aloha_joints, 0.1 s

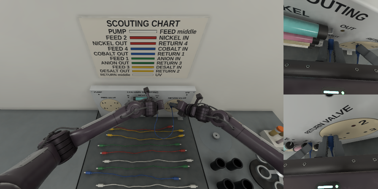R joints 20 52 -41 95 -23 -8 105, 590 -188 172, 67 50 -56, -1 -74 -67, 13. L joints 42 13 -66 83 -21 -55 100, 585 -88 179, 63 -26 -73, 0 -94 34, 13. Torso joints 869. Base. Head 0 48. Camera 132 -2 779, 67 0 -74, 0 -100 0
[0.734, 0.233, -1.157, 1.456, -0.373, -0.965, 1.742, 0.11, 0.342, 0.907, -0.719, 1.651, -0.395, -0.145, 1.828, 0.11, 0.869, 0.000, 0.000, 0.000, 0.001, 0.838]

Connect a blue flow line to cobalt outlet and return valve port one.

[0.748, 0.217, -1.147, 1.412, -0.372, -0.944, 1.731, 0.00, 0.374, 0.880, -0.721, 1.606, -0.409, -0.139, 1.818, 0.00, 0.869, 0.000, 0.000, 0.000, 0.003, 0.837]
